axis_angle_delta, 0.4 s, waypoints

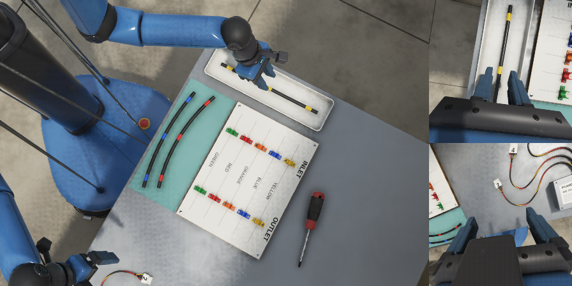R 463 -212 1009, 27 23 -94, 7 -97 -22, 94. L 410 426 913, 42 12 -90, 26 -96 0, 30. Base. Camera 597 63 2153, -13 11 -98, 72 69 -2

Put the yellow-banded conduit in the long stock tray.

right position: 0.0 0.0 0.0
left position: -1.9 -0.6 6.1; rotation: -0.57 0.74 -0.35 0.1
base: 0.0 0.0 0.0
